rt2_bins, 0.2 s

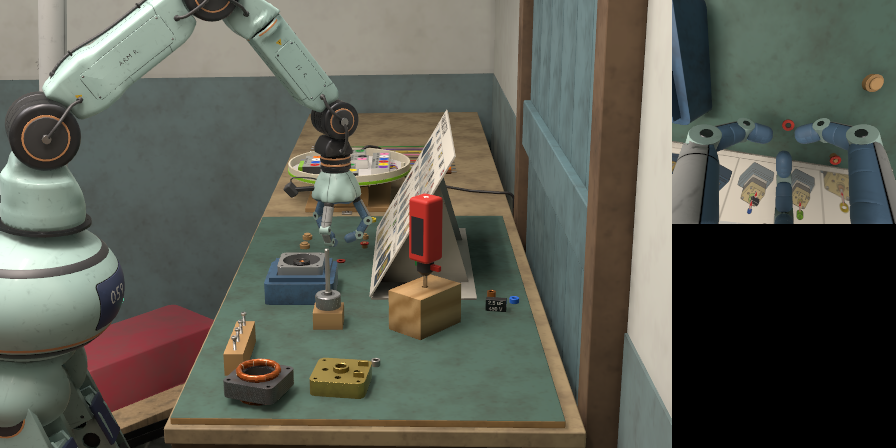R 478 224 55, 0 0 -100, 32 95 0, 27, tips 0 -22 132, 19 11 132, -19 11 132. Base. Camera 614 -1718 693, -7 95 -29, 100 6 -2

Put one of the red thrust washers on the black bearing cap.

0 130 133 125 127 129 123 205 128 128 128 128 128 128 128 128 128 128 128 128
